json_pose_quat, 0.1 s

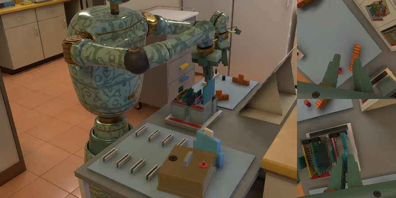R 527 57 223, 1 29 -96, 100 -2 0, 6. L 484 335 190, 14 10 -98, 58 -81 0, 24. Base. Camera 1043 -1094 725, -53 73 -43, 82 57 -5
{"right": {"position": [0.527, 0.057, 0.223], "rotation": [0.102, -0.706, -0.694, -0.103], "gripper": 0.006}, "left": {"position": [0.484, 0.335, 0.190], "rotation": [0.028, -0.948, -0.305, -0.084], "gripper": 0.024}, "base": [0.000, 0.000, 0.000]}

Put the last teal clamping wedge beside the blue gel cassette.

{"right": {"position": [0.528, 0.056, 0.220], "gripper": 0.000}}
